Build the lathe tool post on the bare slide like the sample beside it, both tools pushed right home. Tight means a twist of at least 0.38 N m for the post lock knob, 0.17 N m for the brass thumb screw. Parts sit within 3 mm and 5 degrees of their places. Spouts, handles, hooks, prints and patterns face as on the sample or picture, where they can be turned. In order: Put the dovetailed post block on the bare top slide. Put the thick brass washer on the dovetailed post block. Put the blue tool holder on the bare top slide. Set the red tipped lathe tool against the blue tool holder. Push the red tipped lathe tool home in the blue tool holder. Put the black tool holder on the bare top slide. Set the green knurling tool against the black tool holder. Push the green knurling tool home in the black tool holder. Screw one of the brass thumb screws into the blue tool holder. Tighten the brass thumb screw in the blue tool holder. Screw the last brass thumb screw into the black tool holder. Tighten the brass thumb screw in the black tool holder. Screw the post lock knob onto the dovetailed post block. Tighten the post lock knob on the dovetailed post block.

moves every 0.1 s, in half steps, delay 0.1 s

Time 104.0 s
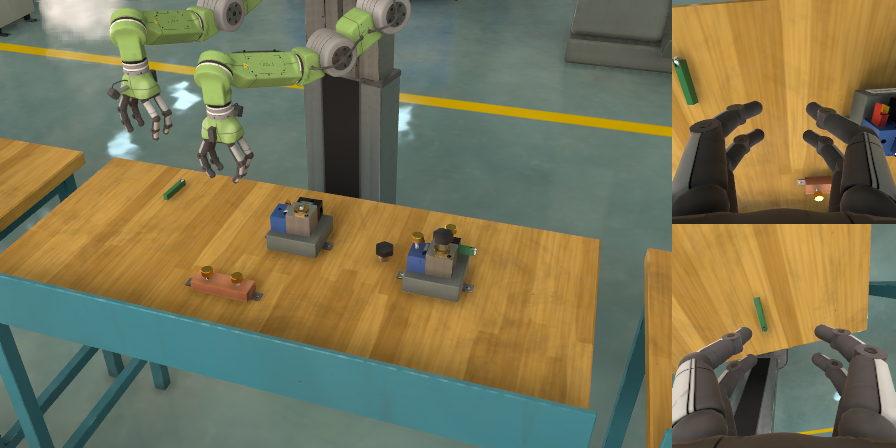C535 R373707650501600500416501554069t518457646i518542647m482542647r482458647e418655712 L426721620501600500592499460048t519532647i518468647m482468647r482532647e489665663

R400494548499506503500 L413520561
R400496548499508503500e453484496 L416524562
R402496547501508502500e447478495 L419526563
R406496545501506502500 L424528559
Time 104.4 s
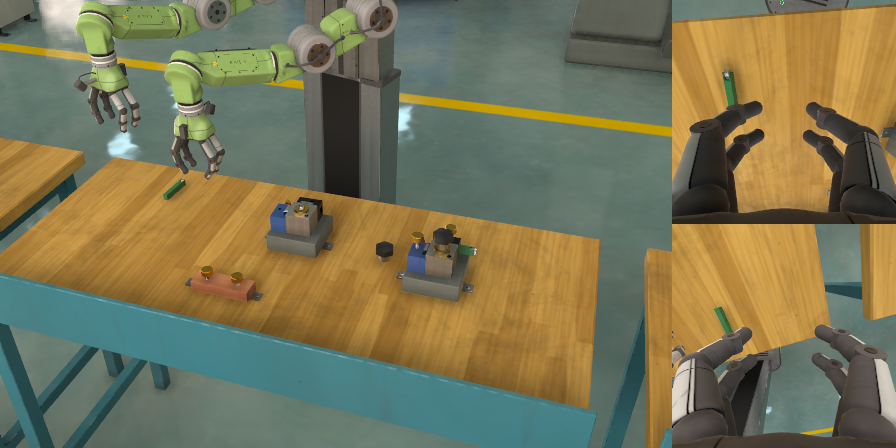C535 R352707660500600500419501558069t518457646i518542647m482542647r482458647e408653712 L407726633501600500592499460048t519532647i518468647m482468647r482532647e477663664

R413496543501506502500 L431530555
R431496534 L448526545
R452496525 L465522531
R478496514 L486512516
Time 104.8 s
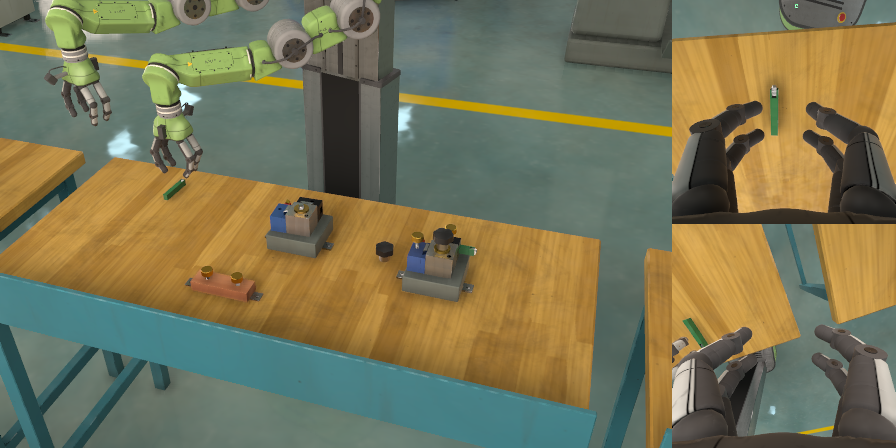C535 R333707669501600500421500562069t518457646i518542647m482542647r482458647e397649711 L392733644501600500592499460048t519532647i518468647m482468647r482532647e465660666

R496496505 L499502506
L504498500
R504498500
hold
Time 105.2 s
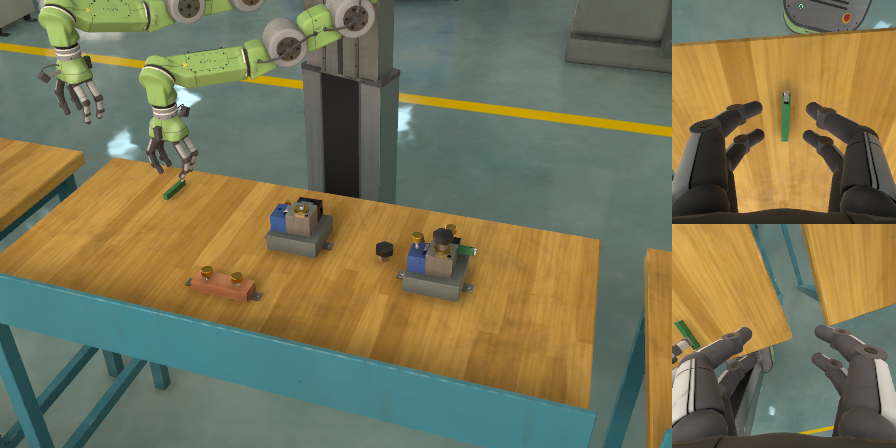C535 R329706671500600500421500562069t518457646i518542647m482542647r482458647e395649711 L389734646500600500592500460048t519532647i518468647m482468647r482532647e463660667

hold
R504500500 L502500499
R506500499 L503500498
hold
